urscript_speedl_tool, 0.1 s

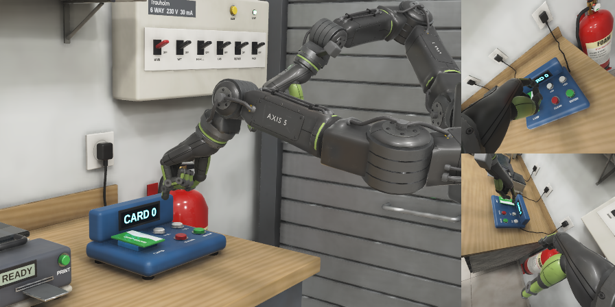R 111 178 1406, 0 100 0, -99 0 -14, 96, tips 15 -12 123, 21 106 124, 4 106 125, -13 107 122, -28 104 102. L -71 288 1147, 0 100 1, 86 1 -52, 0, tips 32 -78 95, 29 -110 121, 6 -40 64, -10 -38 59, -22 -37 55. Camera 410, 0 17 99, 100 -2 0

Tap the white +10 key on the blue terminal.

speedl(in_tool([-0.005, 0.001, 0.002, 0.00, 0.00, 0.00]), a=5) # right
rq_move(0) # right
set_thumb([0.000, 0.000, 0.000]) # right
set_index([0.000, 0.000, 0.000]) # right
set_middle([0.000, 0.000, 0.000]) # right
set_ring([0.000, 0.000, 0.000]) # right
set_little([0.000, 0.000, 0.000]) # right
speedl(in_tool([0.051, -0.072, 0.161, 0.00, 0.00, 0.00]), a=5) # left
rq_move(255) # left
set_thumb([0.000, 0.000, 0.000]) # left
set_index([0.000, 0.000, 0.000]) # left
set_middle([0.000, 0.000, 0.000]) # left
set_ring([0.000, 0.000, 0.000]) # left
set_little([0.000, 0.000, 0.000]) # left
